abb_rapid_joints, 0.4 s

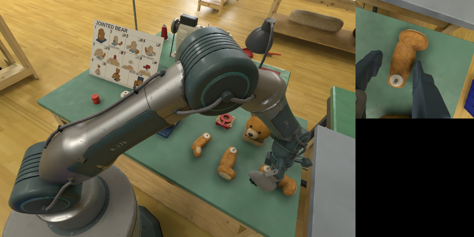R joints 67 48 88 -18 35 -121, 247 -631 902, -10 -24 -97, -93 37 0, 71. Torso joints 214. Base. Camera -94 -281 1551, 65 6 -75, 17 -98 6
MoveAbsJ [67.2,47.6,88.1,-18.5,34.7,-121.3], vmax, fine, tool0;
g_MoveTo 70.6;
Set_torso [214.3];
Set_base [0.0,0.0,0.0];

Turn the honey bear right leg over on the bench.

MoveAbsJ [67.4,50.2,86.6,-18.9,33.5,-121.4], vmax, fine, tool0;
g_MoveTo 65.5;
Set_base [0.1,-0.2,0.0];
